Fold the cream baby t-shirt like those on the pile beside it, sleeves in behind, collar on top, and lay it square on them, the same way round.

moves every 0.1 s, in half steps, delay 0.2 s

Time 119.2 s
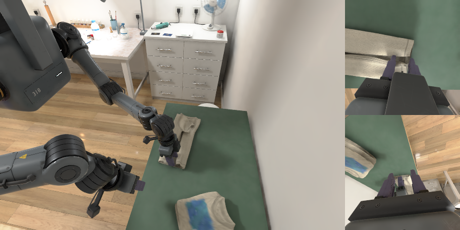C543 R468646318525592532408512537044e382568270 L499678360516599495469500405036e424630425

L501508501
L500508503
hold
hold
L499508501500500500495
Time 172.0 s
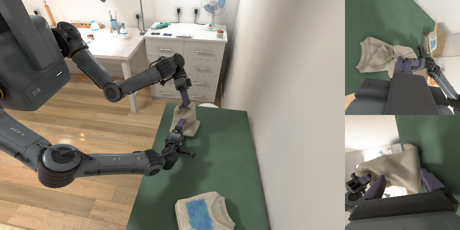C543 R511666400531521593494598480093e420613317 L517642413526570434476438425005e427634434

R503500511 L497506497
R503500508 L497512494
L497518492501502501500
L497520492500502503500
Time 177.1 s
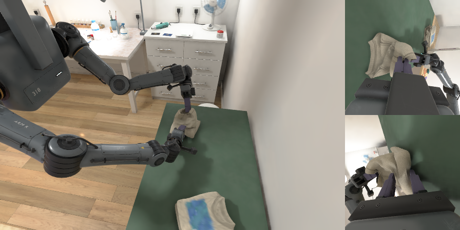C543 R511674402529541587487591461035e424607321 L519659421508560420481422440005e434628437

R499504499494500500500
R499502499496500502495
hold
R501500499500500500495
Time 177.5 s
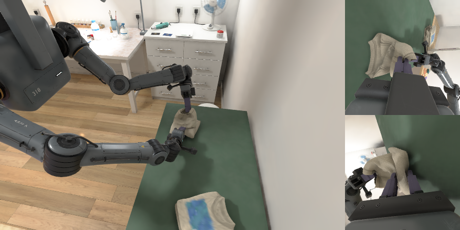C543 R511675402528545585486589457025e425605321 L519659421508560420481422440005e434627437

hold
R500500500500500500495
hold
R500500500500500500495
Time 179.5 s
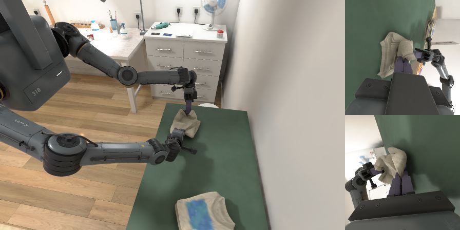C543 R511675401528545585486589457008e425605321 L520668426493551414484415451004e443621449

L500512503496504504500
L500510503497502503500
L500506500497502503500e510488518
L500502500e507490513
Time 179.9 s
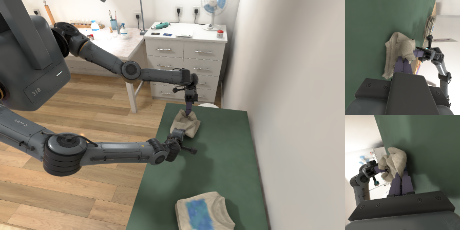C543 R511675401528545585486589457008e425605321 L520671427489547413485412454004e446618454

Le502498504
hold
hold
R500500500
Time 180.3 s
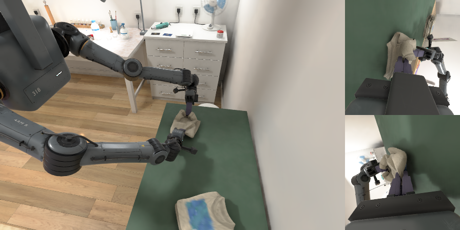C543 R511675401528545585486589457008e425605321 L520672427487547412486412455004e447617456

L501500501
L502502504
L500502508
L502502513
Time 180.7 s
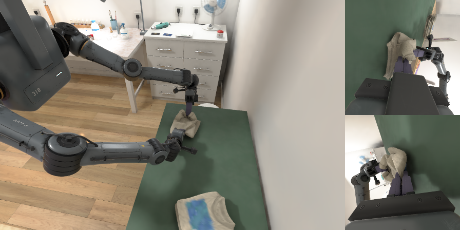C543 R511675401528545585486589457008e425605321 L520672427487546412486412455004e447617456

L503504514
L503504511
L502500507500500500510
L502498504500500500509
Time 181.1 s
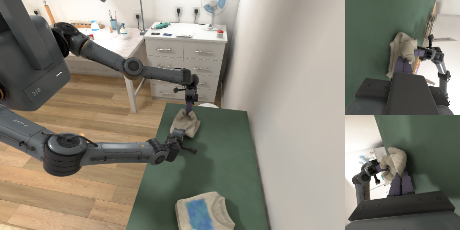C543 R511675402528545585486589457008e425605321 L520672430487546412486412455004e448616459

L502496504500500500516
L502496504
L500496506500500500522
L500494503
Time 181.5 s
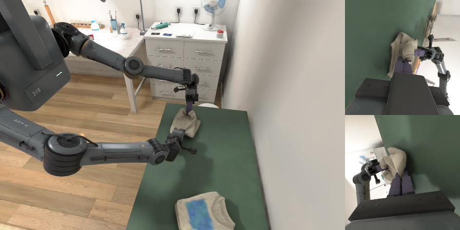C543 R511675402528545585486589457008e425605321 L521672431487547412486412455012e448616459

hold
L500498500
L502498507
L506498520
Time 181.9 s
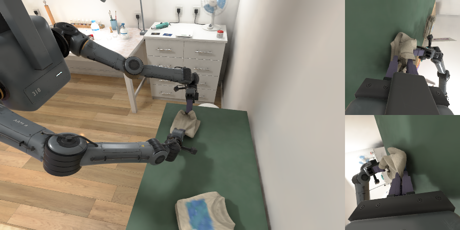C543 R511675401528545585486589457008e425605321 L521671431487546412486412455026e448616459

L512494534
L514492541
L515490539503496500500
L511488529507488501500e498500496
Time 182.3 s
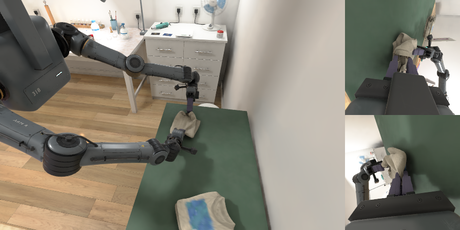C543 R511675401528545585486589457008e425605321 L523670436487546412486412455026e450613466

L508486521511482503500
L506484517514478502500
L506482514516478501500
L503480511514478502500
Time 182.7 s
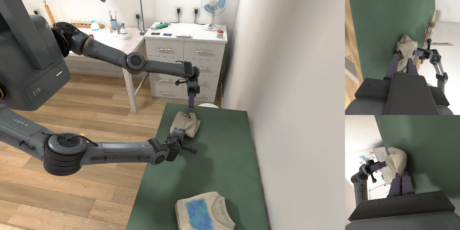C543 R511675401528545585486589457008e425605321 L525667443496552415492415448026e448616462

L503478508513478504500
L502480507513480504500
L502482504511484503500
L500486503508488500500
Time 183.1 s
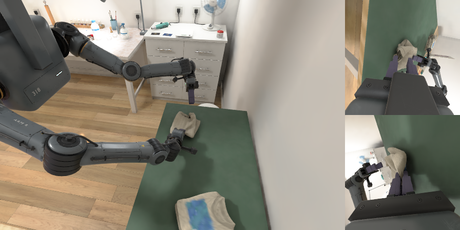C543 R511675401528545585486589457008e425605321 L526663445509561421503421439026e444622455

L499490501506492500500
L499494501
hold
hold
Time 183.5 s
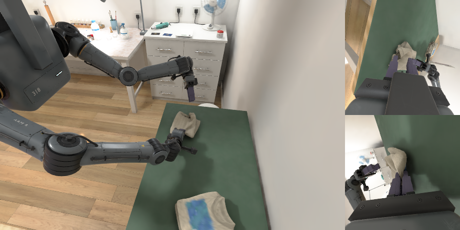C543 R511675401528545585486589457008e425605321 L526660446515566426508425435026e442625453

hold
hold
L500500500501502499500
L499500499504506496497
L499500499505510491500
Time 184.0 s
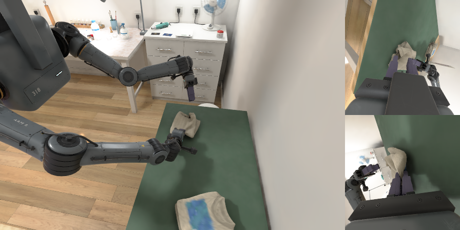C543 R511675401528545585486589457008e425605321 L526660446515566426508425435026e442625453

L497500497507512490500
L497498497507512490500
L497498497508514488500
L497498497510516487500
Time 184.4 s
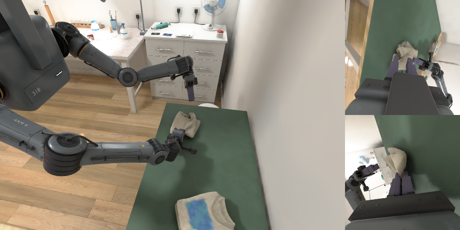C543 R511675401528545585486589457008e425605321 L525660446514568428498428431023e441626453

L497498497510518487497
L497500497511520486500
L497500497512520484500
L497500494511522483500
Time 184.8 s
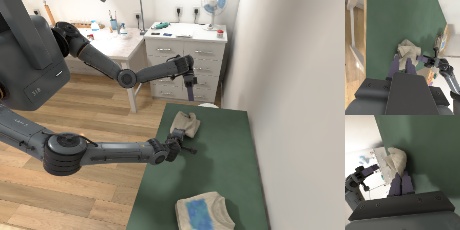C543 R511675401528545585486589457008e425605321 L525659445511572431482434427020e440627453

L497500494512522481496
L497500494514524483500
L494500494515524481500
L494502494514524480500
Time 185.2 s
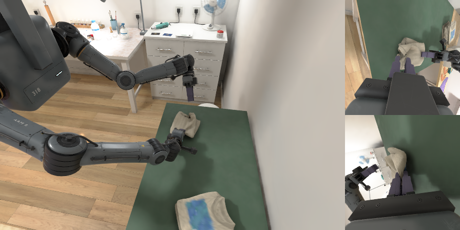C543 R511675401528545585486589457008e425605321 L524659444511577437462445426016e438629452

L496502493514526480496
L497502494514526480500
L497500494515526478500
L497500494515526478500
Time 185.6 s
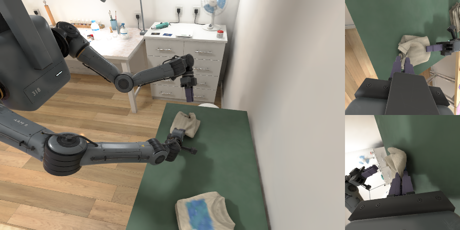C543 R511675401528545585486589457008e425605321 L523660443511582443440460431012e435632450

L496502493516528480497
L497502492515530484500
L494502492512530490500
L494502492513528493500
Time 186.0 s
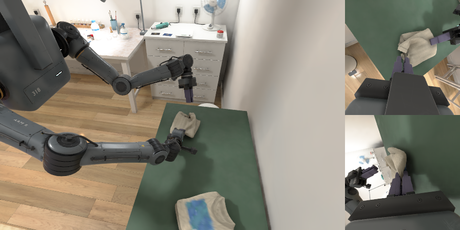C543 R511675401528545585486589457008e425605321 L522660441513586451421478442009e433635449

L494504492514528491500
L494506492513530493500
L494506492513530493503
L494504492513528493503
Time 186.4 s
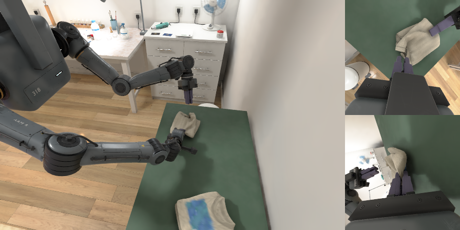C543 R511675401528545585486589457008e425605321 L521661440508590457409489459009e432636450

L493504490513528493503
L493506490511528494503
L494508492511526494503
L496508490511526494495
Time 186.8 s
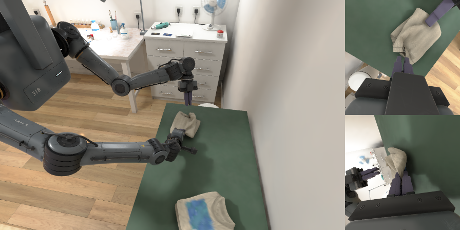C543 R511675401528545585486589457008e425605321 L519662438505593465402497480012e432637451

L496506490511526494500
L496506490511524494500
L496506493510522493500
L496506493508520494495
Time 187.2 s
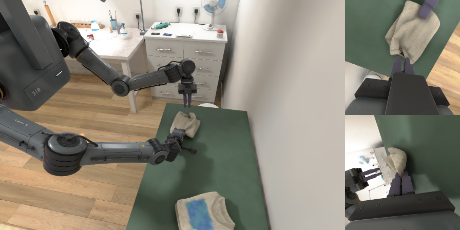C543 R511675401528545585486589457008e425605321 L518663436503596472400503500011e431637451

L496506493508518497500
L497506492508518497500
L498506493507518496500
L497504494507516496500
